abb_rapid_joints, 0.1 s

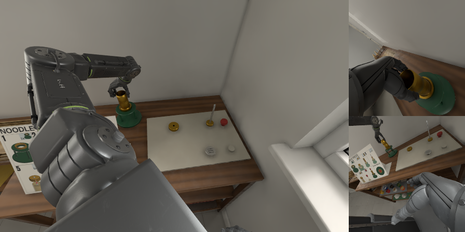R joints 7 47 -41 136 83 -67 40, 204 -28 1015, -79 44 -43, 60 70 -38, 81, tips 13 -10 103, 18 89 104, 3 89 105, -11 90 102, -24 88 86. L joints 34 96 -61 81 65 -81 120, 277 709 1009, -1 0 -100, 58 -82 0, 60, tips 13 -3 105, 17 -76 105, 4 -76 106, -11 -76 102, -23 -76 91. Torso joints 832. Base. Head 50 47. Camera 103 63 1502, 43 52 -73, 77 -64 0
T_ROB_R: MoveAbsJ [7.4,46.8,-41.0,136.1,83.1,-67.2,39.8], vmax, fine, tool0;
T_ROB_R: g_MoveTo 80.6;
T_ROB_R: Set_thumb [12.6,-10.3,103.3];
T_ROB_R: Set_index [17.7,89.0,104.3];
T_ROB_R: Set_middle [3.3,89.5,105.3];
T_ROB_R: Set_ring [-10.5,89.9,102.2];
T_ROB_R: Set_little [-23.6,87.8,85.8];
T_ROB_L: MoveAbsJ [34.0,96.4,-61.3,80.7,65.2,-80.5,119.6], vmax, fine, tool0;
T_ROB_L: g_MoveTo 60.4;
T_ROB_L: Set_thumb [12.8,-2.8,104.5];
T_ROB_L: Set_index [17.4,-75.9,105.4];
T_ROB_L: Set_middle [3.7,-75.8,105.6];
T_ROB_L: Set_ring [-10.8,-75.5,101.9];
T_ROB_L: Set_little [-23.2,-76.1,91.3];
Set_torso [832.0];
Set_base [0.0,0.0,0.0];
Set_head [50.4,47.2];

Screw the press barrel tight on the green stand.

T_ROB_R: MoveAbsJ [7.5,46.7,-41.0,136.0,83.2,-67.3,39.8], vmax, fine, tool0;
T_ROB_L: MoveAbsJ [34.0,96.5,-61.3,80.7,65.2,-80.5,119.7], vmax, fine, tool0;
T_ROB_L: g_MoveTo 59.0;
T_ROB_L: Set_thumb [12.7,-4.3,104.5];
T_ROB_L: Set_index [17.4,-74.9,105.4];
T_ROB_L: Set_middle [3.7,-74.3,105.6];
T_ROB_L: Set_ring [-10.8,-74.1,101.9];
T_ROB_L: Set_little [-23.3,-75.2,91.1];
Set_head [50.3,47.1];
